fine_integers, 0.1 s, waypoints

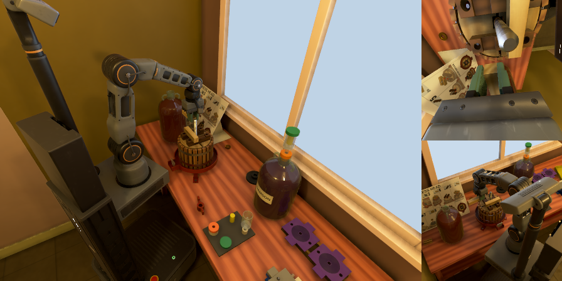R 418 -59 273, -1 1 -100, -95 32 1, 23. Base. Camera -303 -705 874, 64 47 -61, 60 -80 2
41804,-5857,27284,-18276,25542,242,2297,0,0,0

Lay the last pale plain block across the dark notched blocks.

42773,-9617,27505,-17443,26132,-61,0,23,0,-15
